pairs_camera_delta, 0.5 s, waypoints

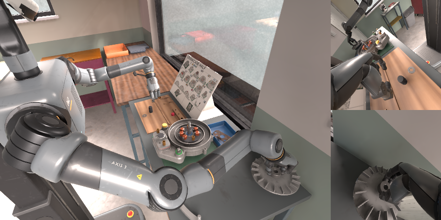R 421 233 690, 7 83 56, 97 -18 16, 30, tips 16 24 123, 26 70 124, 6 70 124, -14 43 56. L -78 -68 1144, 7 81 58, -35 -53 77, 21, tips 17 -20 108, 26 -72 109, 6 -44 75, -13 -40 67. Base. Camera 702, -8 -81 -58

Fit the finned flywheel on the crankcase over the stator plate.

R: position x=-148 y=-122 z=+51 rotation rx=+0.5 ry=-8.6 rz=-5.0 grip=-15 thumb thumb_x=+5 thumb_y=+38 thumb_z=-15 index index_x=-1 index_y=-19 index_z=-6 middle middle_x=+0 middle_y=-19 middle_z=-7 ring ring_x=+0 ring_y=+0 ring_z=+0 | L: position x=-2 y=+0 z=+0 rotation rx=+0.0 ry=+0.1 rz=-0.1 grip=+1 thumb thumb_x=+0 thumb_y=+0 thumb_z=+0 index index_x=+0 index_y=+0 index_z=+0 middle middle_x=+0 middle_y=+0 middle_z=-1 ring ring_x=+0 ring_y=+0 ring_z=-1 | base forward=+0 left=+0 turn_left=+0.0
